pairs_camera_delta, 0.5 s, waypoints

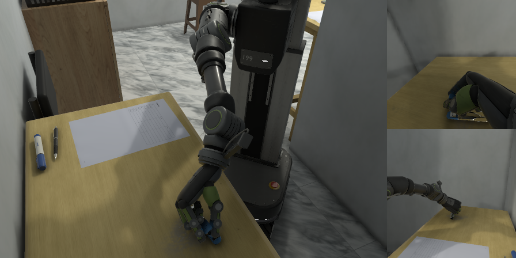R 24 195 598, 32 94 -11, -93 29 -21, 5, tips 16 35 113, 19 62 112, 7 49 68, -12 46 61, -26 44 56. Camera 564, 0 -79 -62

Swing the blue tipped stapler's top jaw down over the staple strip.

position x=+5 y=+4 z=+4 rotation rx=-0.8 ry=-1.8 rz=+1.2 grip=-4 thumb thumb_x=+0 thumb_y=+2 thumb_z=-1 index index_x=+0 index_y=+1 index_z=+0 middle middle_x=+0 middle_y=+0 middle_z=+0 ring ring_x=+0 ring_y=+0 ring_z=+1 little little_x=+0 little_y=+0 little_z=+0
